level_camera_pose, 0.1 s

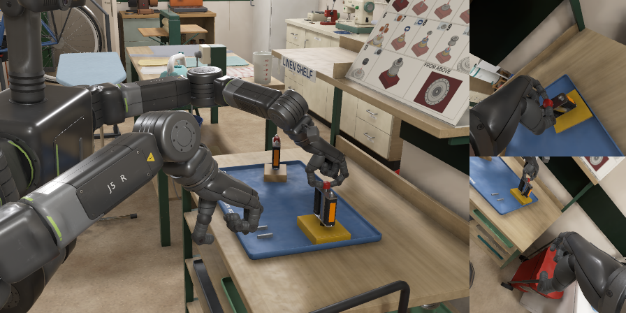R -7 416 713, 0 100 0, 86 0 50, 32, tips 16 15 109, 15 80 110, 6 43 74, -10 40 66, -22 39 59. L 224 511 1122, -2 100 -2, -96 -2 -28, 7, tips 18 -31 106, 18 -61 108, 6 -45 63, -10 -43 56, -22 -42 51. Base. Camera 638, 0 36 93, 100 -1 0
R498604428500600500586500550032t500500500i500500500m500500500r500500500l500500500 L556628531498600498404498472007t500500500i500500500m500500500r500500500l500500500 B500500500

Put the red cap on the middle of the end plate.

Rm501501500 L556629530498600498404498472000t500493497i502509495r500501500l501501501
